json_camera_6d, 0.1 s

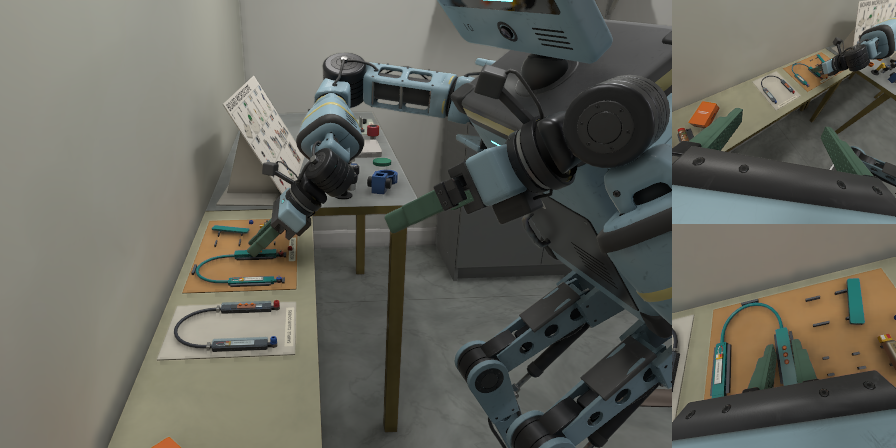R -158 43 1085, -70 66 25, -6 -41 91, 23. L 104 -17 611, -64 34 69, 66 -22 72, 110. Base. Camera 504, -1 -91 -41
{"right": {"position": [-0.158, 0.043, 1.085], "rotation": [-0.708, -0.627, -0.324, -0.057, -0.406, 0.912], "gripper": 0.023}, "left": {"position": [0.104, -0.017, 0.611], "rotation": [-0.391, -0.916, 0.088, 0.665, -0.215, 0.715], "gripper": 0.110}, "base": [0.000, 0.000, 0.000]}

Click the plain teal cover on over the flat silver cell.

{"right": {"position": [-0.158, 0.033, 1.081], "rotation": [-0.709, -0.628, -0.321, -0.053, -0.407, 0.912], "gripper": 0.023}, "left": {"position": [0.104, -0.017, 0.611], "rotation": [-0.391, -0.916, 0.088, 0.665, -0.215, 0.715], "gripper": 0.110}, "base": [0.000, 0.000, 0.000]}
